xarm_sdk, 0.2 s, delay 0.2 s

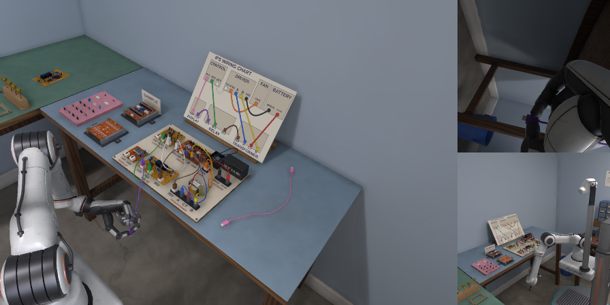R 421 195 570, -8 -90 -43, 98 -14 11, 0, tips 24 52 154, 26 80 156, 9 64 89, -15 61 80, -31 59 72. Base. Camera 10 -487 1719, 62 42 -66, 63 -77 11
arm.set_servo_cartesian([420.8, 195.3, 570.0, 166.4, 63.4, 69.5])
arm.set_gripper_position(0)
arm.move_thumb(24.1, 51.6, 153.8)
arm.move_index(25.9, 79.8, 156.0)
arm.move_middle(9.3, 63.7, 89.4)
arm.move_ring(-14.6, 60.9, 79.5)
arm.move_little(-31.4, 59.4, 72.0)
base.move(0.0, 0.0, 0.0)

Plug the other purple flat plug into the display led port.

arm.set_servo_cartesian([399.6, 216.7, 656.3, 166.3, 65.8, 83.5])
arm.move_thumb(25.5, 64.5, 147.9)
arm.move_index(28.1, 68.0, 150.5)
arm.move_middle(9.4, 63.9, 89.4)
arm.move_ring(-14.9, 61.3, 79.3)
arm.move_little(-30.8, 59.4, 71.9)
